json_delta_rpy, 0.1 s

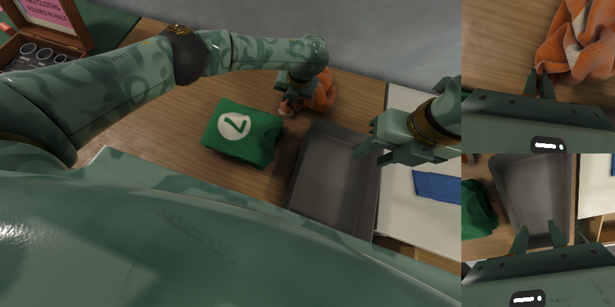R 351 -210 189, 0 0 -100, 0 -100 0, 40. L 564 -24 35, 19 1 -98, 0 -100 -1, 9. Base. Head 20 69. Camera 123 19 555, 34 13 -93, 34 -94 0

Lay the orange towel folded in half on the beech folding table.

{"left": {"position": {"x": 2.4, "y": -0.4, "z": 7.9}, "rotation": {"roll": 0.0, "pitch": -0.5, "yaw": 0.4}, "grip": 0.04}}
